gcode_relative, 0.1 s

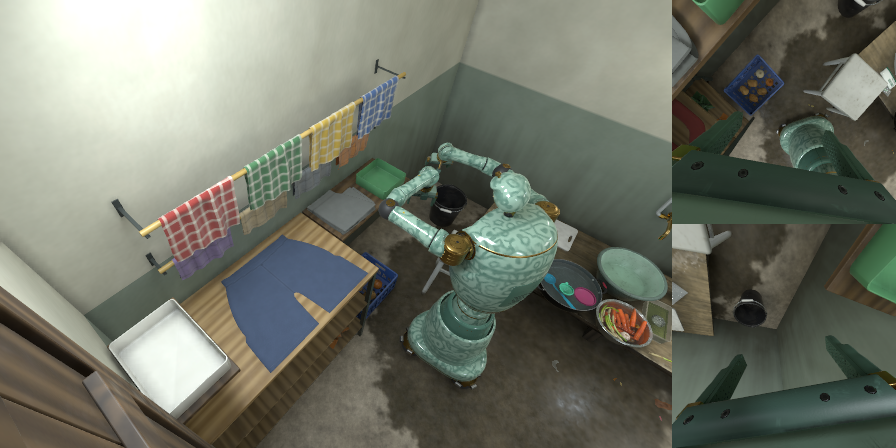R 706 -158 969, 45 -28 -85, 52 85 0, 110. L 487 98 968, 10 -8 -99, -52 -85 2, 110. Base. Camera -474 1063 2275, 58 -29 -76, -41 -91 4

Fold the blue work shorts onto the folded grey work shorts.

M100 (base) -0.1 0.6 0.1
